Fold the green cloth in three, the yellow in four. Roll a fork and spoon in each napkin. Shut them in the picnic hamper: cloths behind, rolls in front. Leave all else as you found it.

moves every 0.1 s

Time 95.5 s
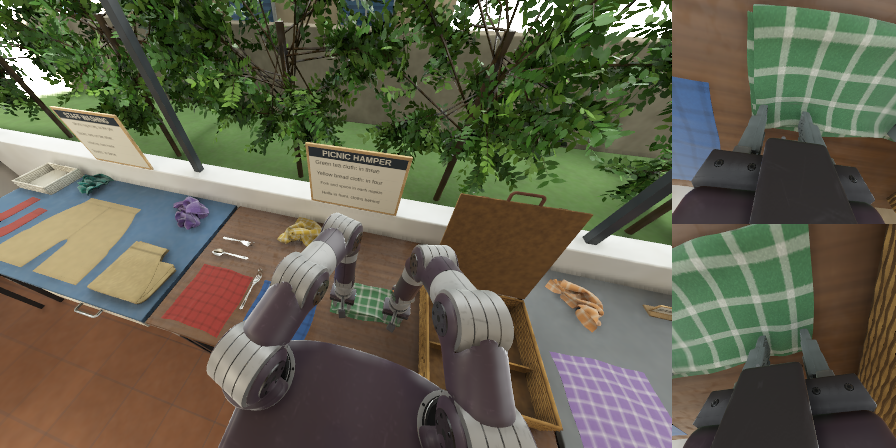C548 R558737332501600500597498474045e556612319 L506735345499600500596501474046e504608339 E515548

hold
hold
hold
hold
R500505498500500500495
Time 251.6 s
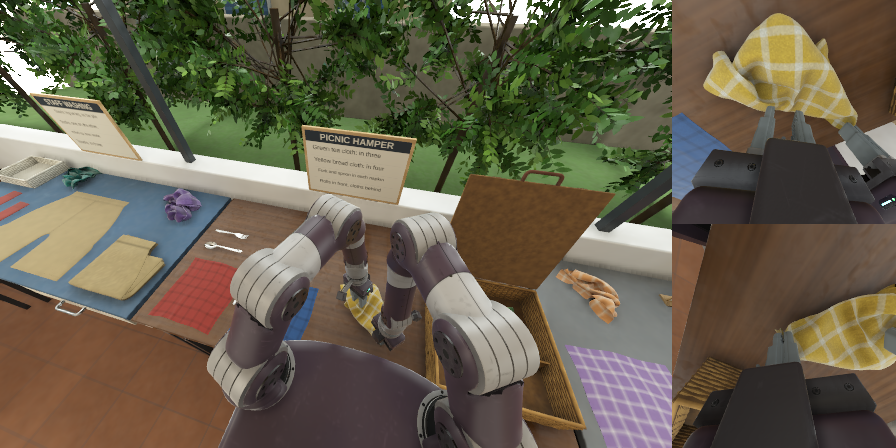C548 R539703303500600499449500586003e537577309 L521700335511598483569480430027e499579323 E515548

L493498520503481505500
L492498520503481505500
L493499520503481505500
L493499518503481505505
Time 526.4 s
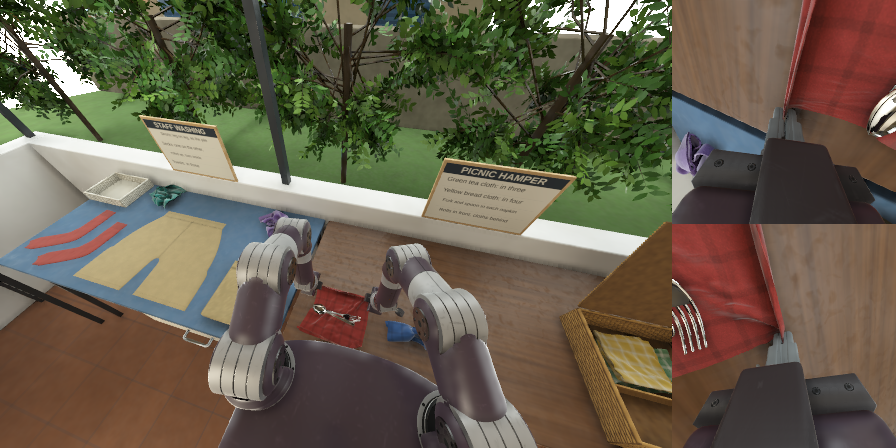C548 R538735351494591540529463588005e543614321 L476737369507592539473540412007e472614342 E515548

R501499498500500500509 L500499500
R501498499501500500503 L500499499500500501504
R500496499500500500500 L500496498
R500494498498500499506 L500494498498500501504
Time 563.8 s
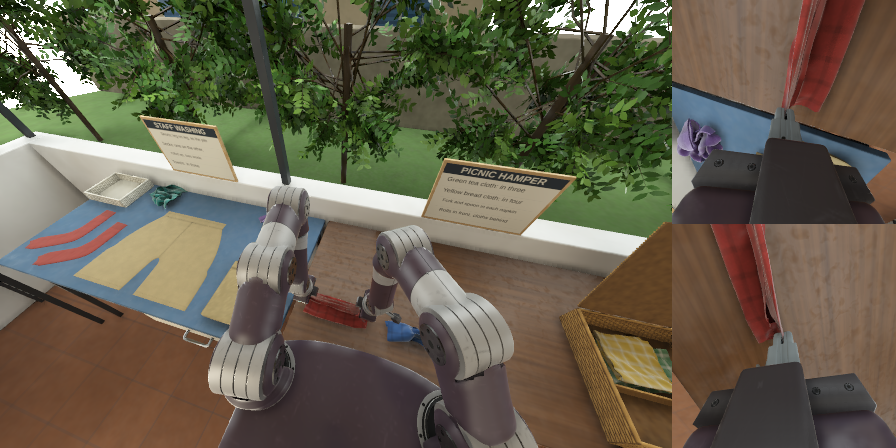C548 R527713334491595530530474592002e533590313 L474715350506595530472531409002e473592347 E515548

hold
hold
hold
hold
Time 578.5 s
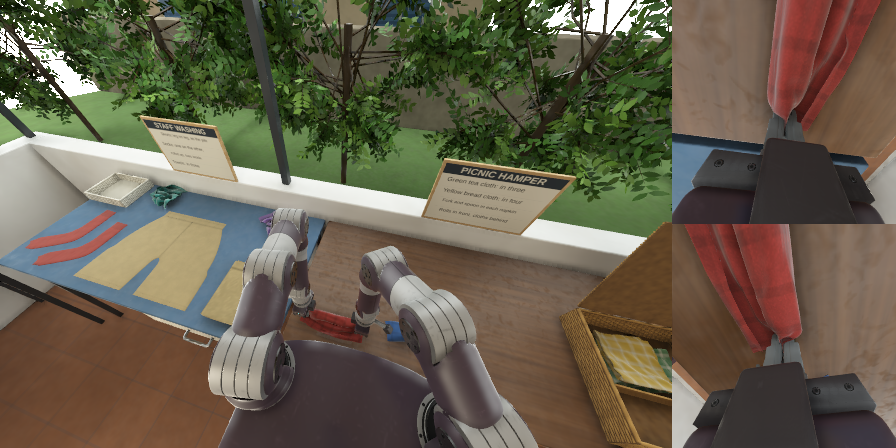C548 R526738321500600500529500596007e528612316 L469739338501600500471500404007e470613350 E515548

hold
hold
hold
hold
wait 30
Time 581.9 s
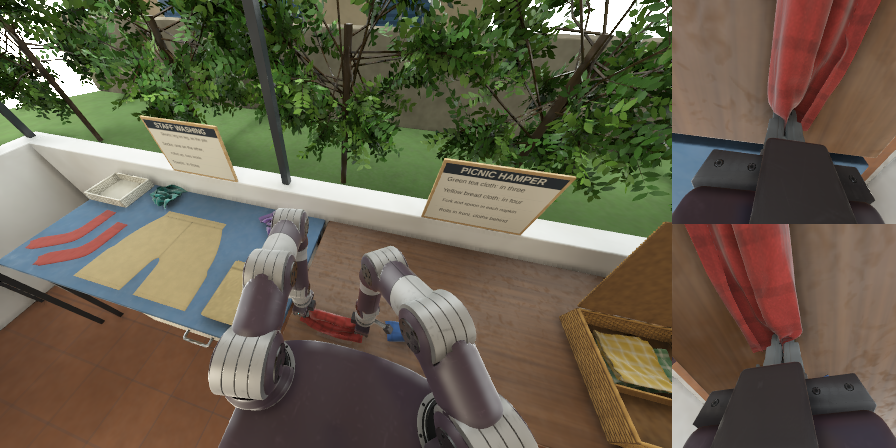C548 R526738321500600500529500596007e528612316 L469739338501600500471500404007e470613350 E515548

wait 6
R501499499 L500499499
R501498499 L500498499
R501496499 L500496499
R501493498 L500493499
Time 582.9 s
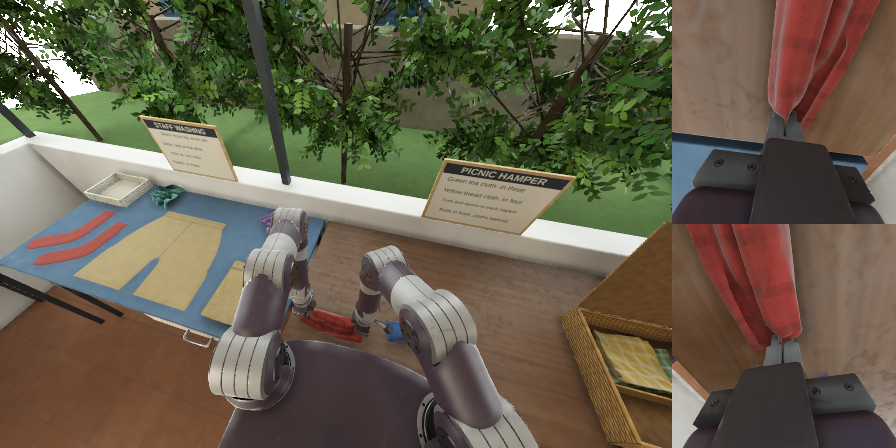C548 R526737321500600500529500596007e528611316 L469739338501600500471500404007e470612350 E515548

R501489498 L499490499
R501487498 L499487499
R501486498 L499486499
R501487499 L500487499
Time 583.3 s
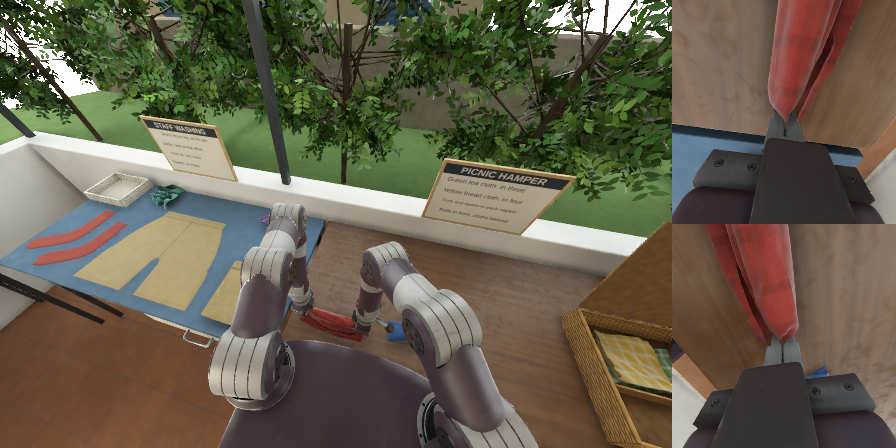C548 R527732321500600500529500596006e528606316 L468734338501600500471500404007e469607350 E515548

R501490498 L500489499
R501493499 L500492500
R501496499
hold
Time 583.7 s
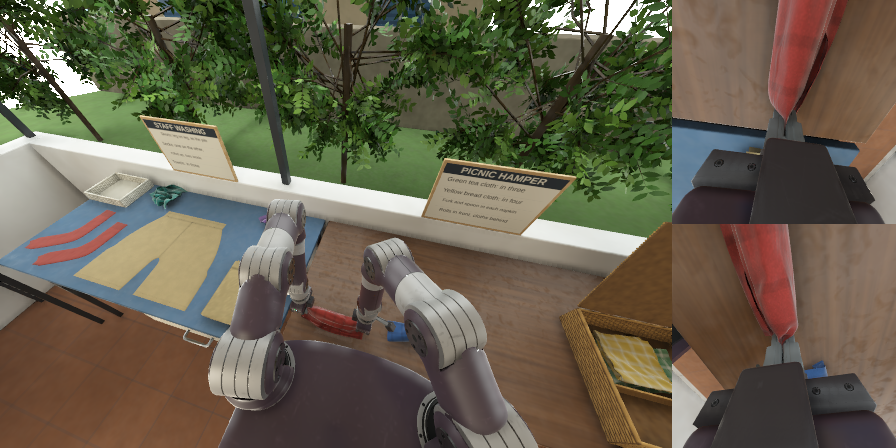C548 R527729321500600500529500596006e528603315 L468731338501600500471500404007e469604349 E515548

L501499499
hold
hold
hold
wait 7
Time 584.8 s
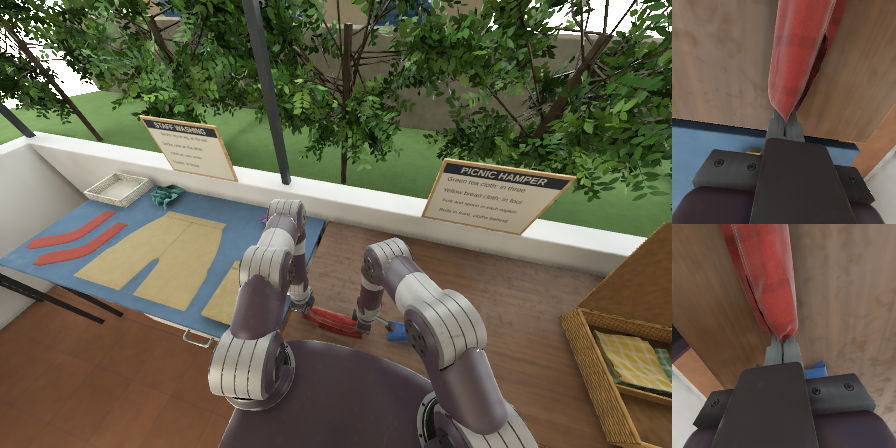C548 R527729321500600500529500596006e528603315 L468731338501600500471500404007e469604349 E515548

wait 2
L500498499
R501495499 L500495499
R501490499 L501490500
R501482500 L501482501
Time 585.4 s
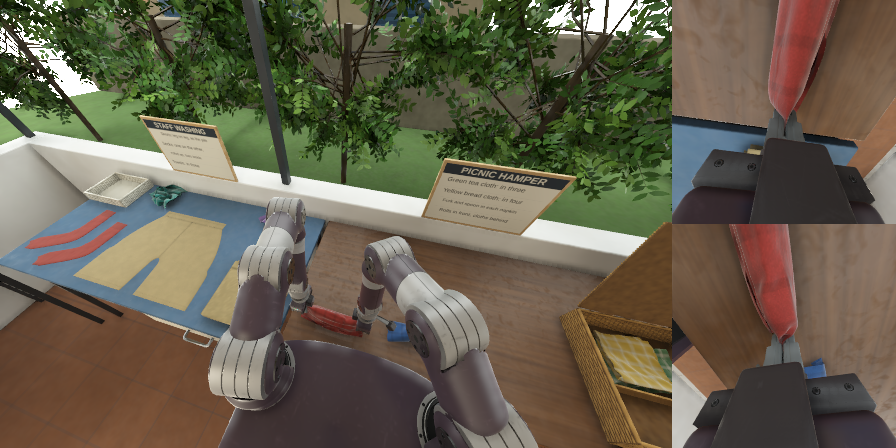C548 R527727321500600500529500596006e529601315 L468728338501600500471500404007e469602349 E515548

R501476500 L501475501
R501472501 L501472501
R501473501 L501473500
R501479501 L500479500
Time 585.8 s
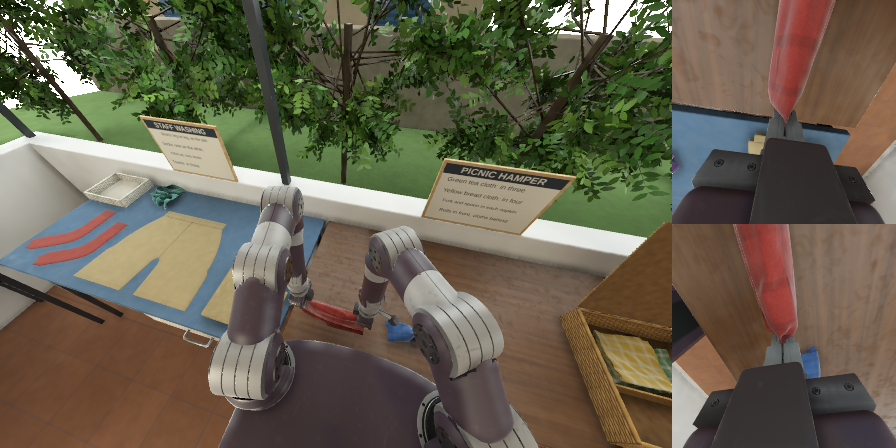C548 R527716322500600500528500596006e530591314 L468717339501600500471500404007e469591347 E515548

R501487500500500500500 L500486500
R501494499
R501497500 L501497500
L501499499
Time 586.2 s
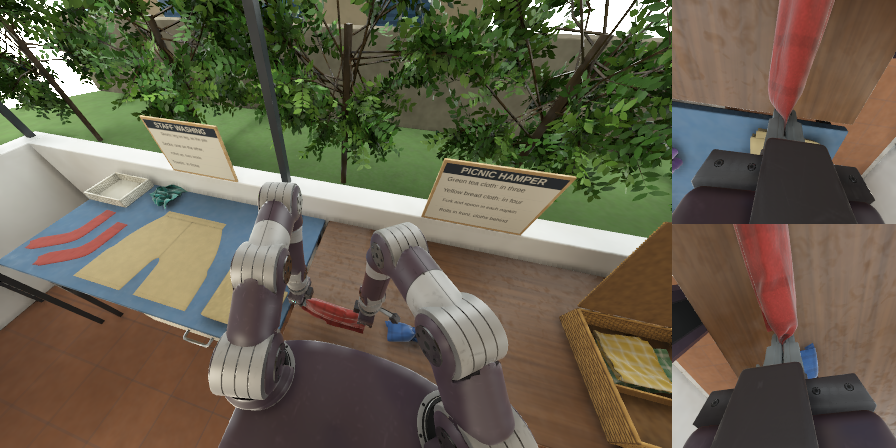C548 R527714322500600500528500596006e530588313 L468715340501600500471500404007e469588346 E515548

hold
hold
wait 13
R501497498 L501497498
R503494498 L503494498
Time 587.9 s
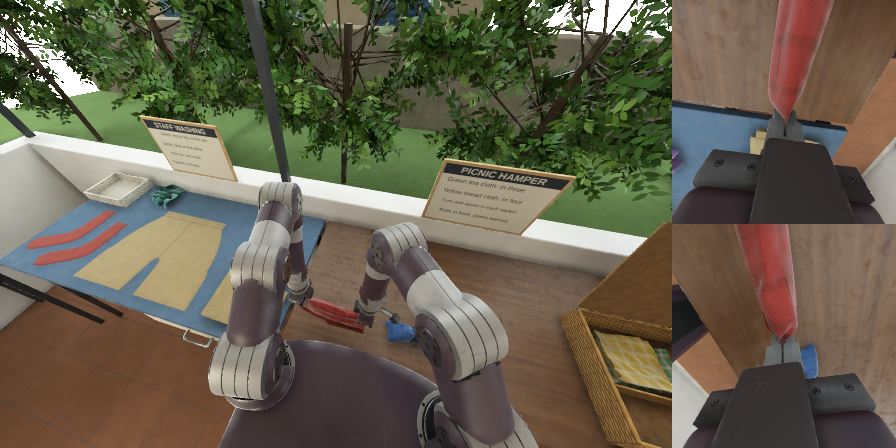C548 R527713322500600500528500596006e530588313 L468715339501600500471500404007e469588346 E515548

R506490497 L505490497
R508487496 L508487496
R513484494 L513483494
R518482492 L517481491
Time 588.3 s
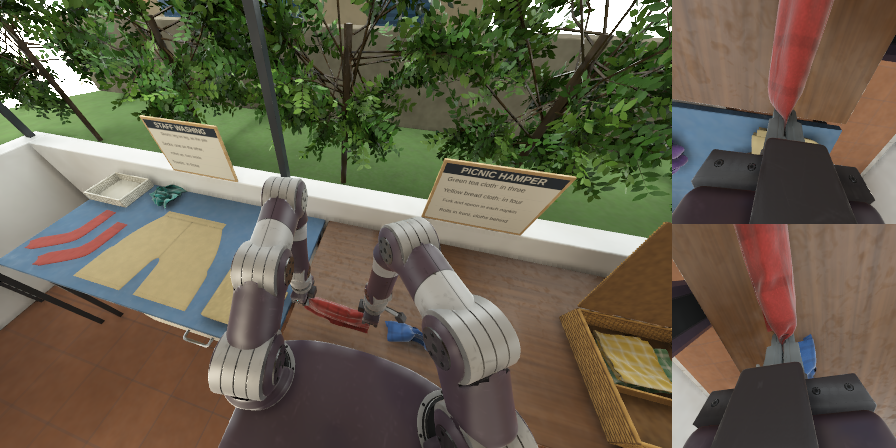C548 R532708320500600500529500596006e533583311 L473709338501600500471500404007e473583344 E515548

R524482490 L523481490
R528482489 L528481489
R535482487 L535481487
R541483486 L540482485
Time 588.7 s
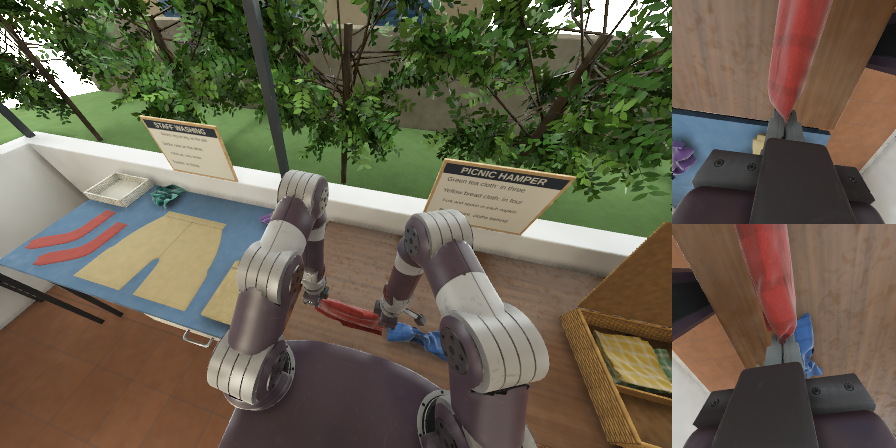C548 R544700315500600500528500596006e543575309 L485701333500600500471500404007e484575337 E515548

R545486485e539486496 L544485484e522491485
R545488485 L544488484
R541492487 L541492486
R536495489 L537495487
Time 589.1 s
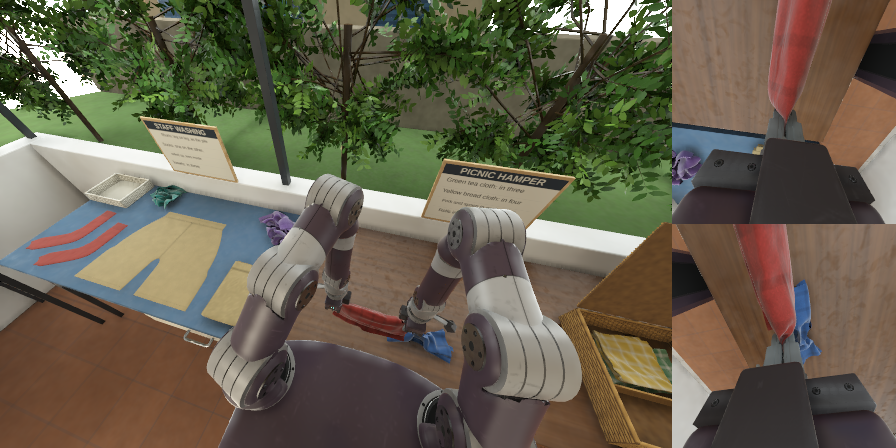C548 R561697310499600500528500596006e559571307 L502698328500600500471500404007e499570327 E515548

R530497491 L529497490
R523498493 L523498492
R515499495 L515499495
R509499497 L509499496
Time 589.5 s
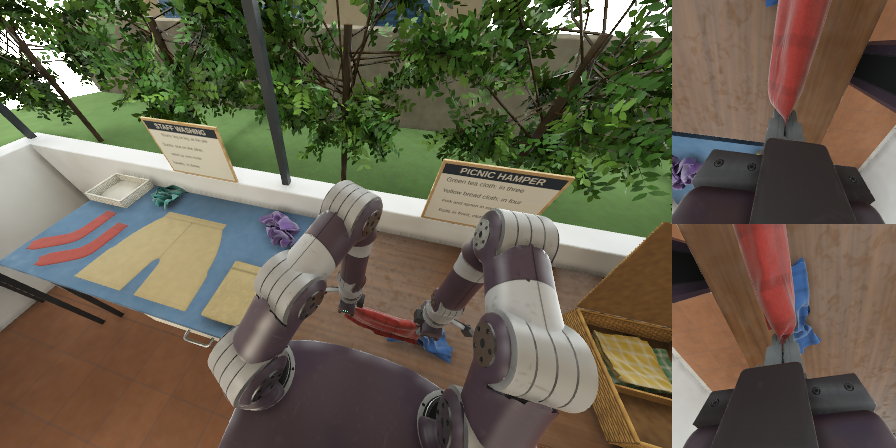C548 R570696307499600500528500596006e569570305 L511697325500600500471500404007e507570321 E515548

R504499498
R501499499 L500500499
hold
hold
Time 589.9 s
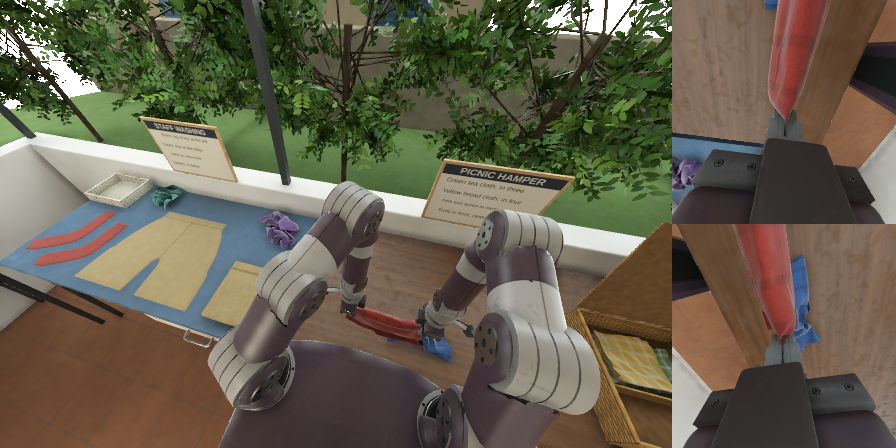C548 R571696307500600500528500596006e570570304 L512697325501600500471500404007e508570320 E515548

L499499499
hold
R498499499
hold
hold
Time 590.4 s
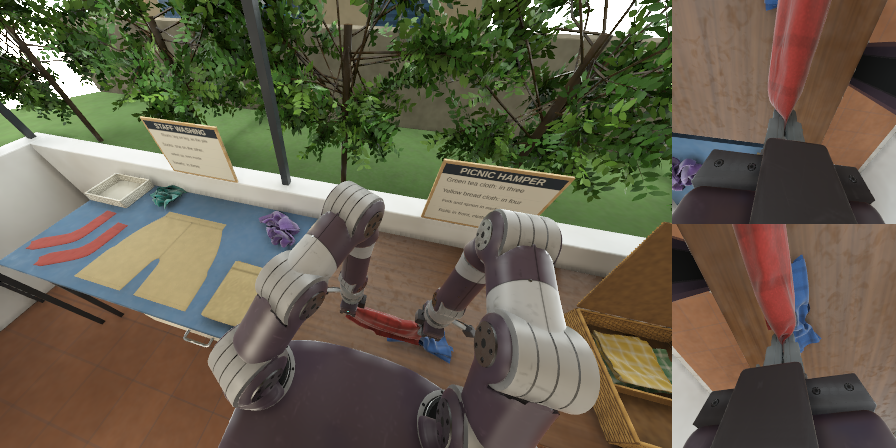C548 R571696307500600500528500596006e570570304 L512697325501600500471500404007e508570320 E515548

hold
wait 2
B500499500
hold
B500498500
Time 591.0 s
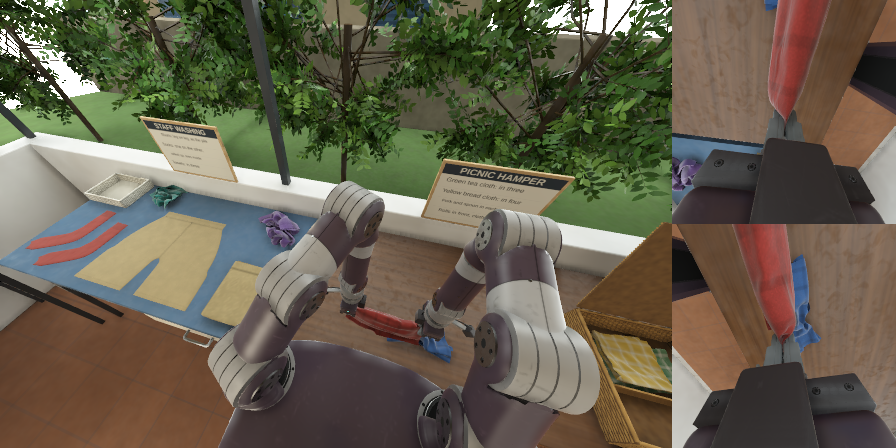C548 R571696307500600500528500596006e570570304 L512697325501600500471500404007e508570320 E515548

B500497500
B500497500
B500497500
B500497500
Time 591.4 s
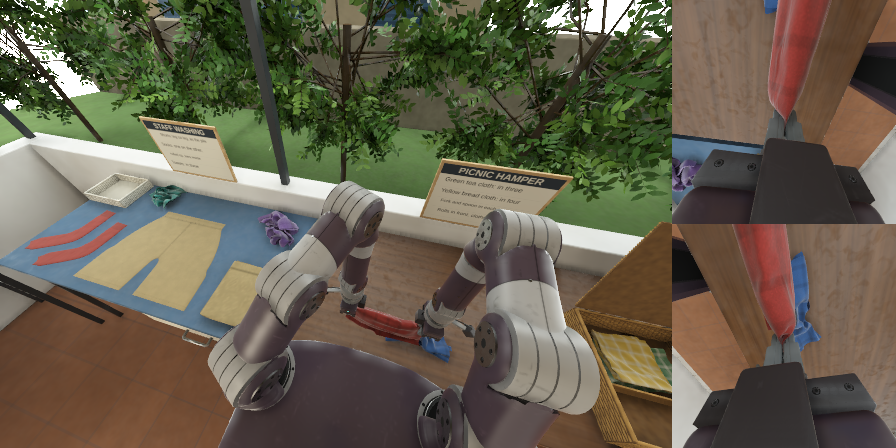C548 R571696307500600500528500596006e570570304 L512697325501600500471500404007e507570320 E515548

B500496500
B500496500
B499495500
B499495500
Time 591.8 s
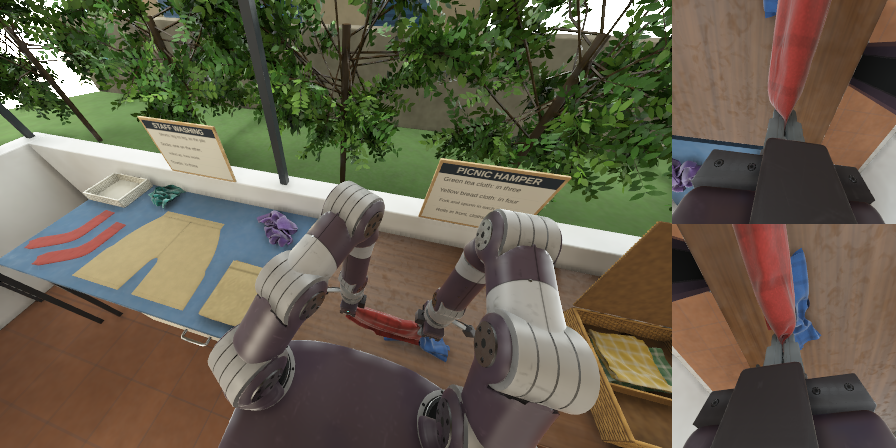C548 R571696307500600500528500596006e570570304 L512697325501600500471500404007e507570320 E515548

R499499499 B500495500
B500495500
B500495500
B500495500
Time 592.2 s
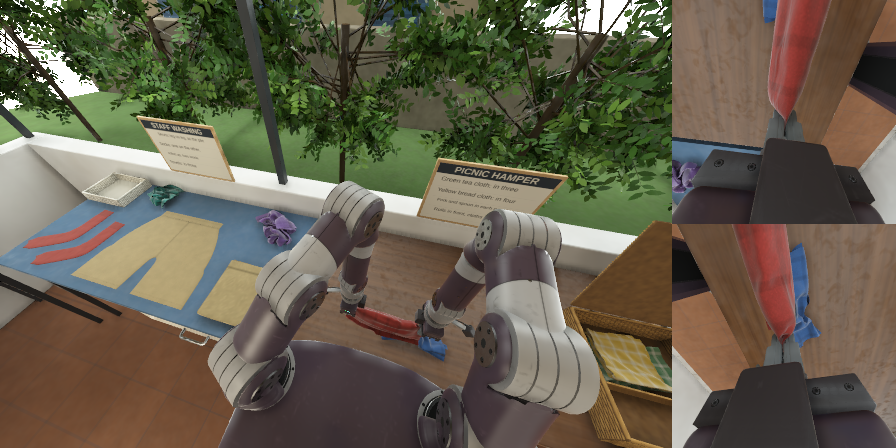C548 R571696307500600500528500596006e570570304 L512697325501600500471500404007e507570320 E515548

B500494500
B500494500
B500494500
B500495500
